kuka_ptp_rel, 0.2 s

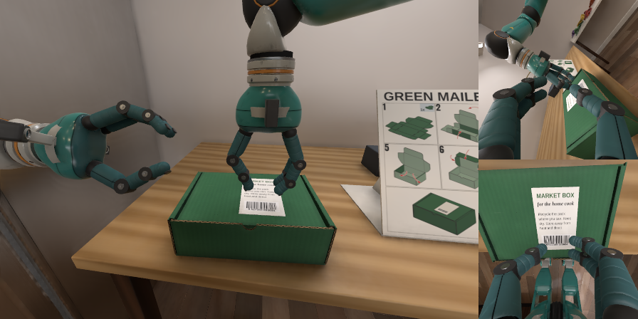R joints 98 32 -82 89 -88 81 -18, 451 6 125, 1 -1 -100, 8 -100 1, 33, tips 0 -26 146, 12 25 147, -12 23 147. L joints 74 81 -101 106 -151 -53 -115, 405 151 192, 12 -99 -2, -46 -3 -89, 35, tips 0 27 146, 12 -25 147, -12 -25 147. Torso joints 480. Base. Head 8 23. Camera 200 13 270, 91 13 -39, 14 -99 0

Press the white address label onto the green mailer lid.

R: PTP_REL {A1 1.29, A2 6.21, A3 1.86, A4 5.69, A5 2.32, A6 2.16, A7 -0.11}
R: GRIP(40.3)
R: SET_index({index_x 0.0, index_y 1.4, index_z 0.1})
R: SET_middle({middle_x 0.0, middle_y 1.7, middle_z 0.0})
L: PTP_REL {A1 0.03, A2 -0.13, A3 0.01, A4 -0.07, A5 0.02, A6 0.10, A7 0.06}
L: GRIP(35.3)
